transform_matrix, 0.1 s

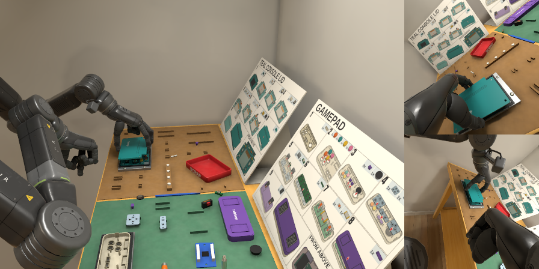R 281 -1 67, 0 0 -100, 84 54 0, 0, tips 21 44 80, 17 47 124, 6 43 74, -10 40 66, -22 38 60. L 451 162 39, 5 -2 -100, -97 25 -5, 80, tips 15 0 125, 24 -94 126, 6 -95 125, -10 -41 57, -22 -41 51. Base. Camera 279 -889 538, 33 85 -41, 93 -36 -1
right matrix: -0.543 0.840 -0.003 0.281 0.840 0.543 0.000 -0.001 0.002 -0.003 -1.000 0.067; gripper: 0.000; thumb: 0.021 0.044 0.080; index: 0.017 0.047 0.124; middle: 0.006 0.043 0.074; ring: -0.010 0.040 0.066; little: -0.022 0.038 0.060
left matrix: -0.250 -0.967 0.045 0.451 -0.968 0.250 -0.016 0.162 0.004 -0.048 -0.999 0.039; gripper: 0.080; thumb: 0.015 0.000 0.125; index: 0.024 -0.094 0.126; middle: 0.006 -0.095 0.125; ring: -0.010 -0.041 0.057; little: -0.022 -0.041 0.051
base: 0.000 0.000 0.000

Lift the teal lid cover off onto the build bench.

right thumb: 0.022 0.045 0.080; index: 0.017 0.048 0.125; middle: 0.007 0.043 0.074
left matrix: -0.250 -0.967 0.045 0.453 -0.968 0.250 -0.016 0.163 0.004 -0.048 -0.999 0.040; gripper: 0.065; thumb: 0.016 -0.014 0.126; index: 0.023 -0.086 0.127; middle: 0.006 -0.089 0.125; ring: -0.010 -0.042 0.056; little: -0.022 -0.042 0.051
